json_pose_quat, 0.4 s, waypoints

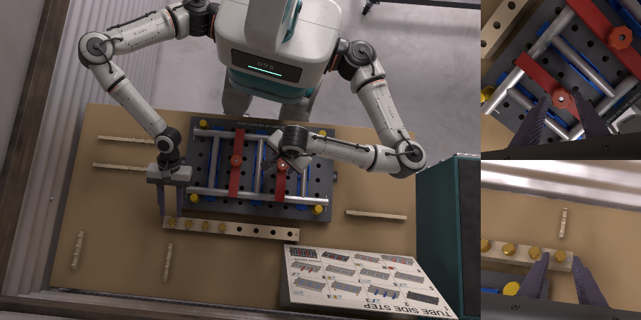R 603 -162 894, 69 15 -71, 21 -98 0, 42. L 356 134 939, 0 0 -100, -45 -89 0, 50. Base. Camera 659 95 2110, -23 -8 -97, -30 95 -1
{"right": {"position": [0.603, -0.162, 0.894], "rotation": [0.040, -0.919, -0.097, -0.380], "gripper": 0.042}, "left": {"position": [0.356, 0.134, 0.939], "rotation": [0.002, -0.973, 0.230, -0.002], "gripper": 0.050}, "base": [0.000, 0.000, 0.000]}

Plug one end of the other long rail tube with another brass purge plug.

{"right": {"position": [0.626, -0.157, 0.870], "rotation": [0.041, -0.919, -0.097, -0.381], "gripper": 0.002}, "left": {"position": [0.414, 0.092, 0.950], "rotation": [-0.014, -0.985, 0.139, -0.103], "gripper": 0.044}}
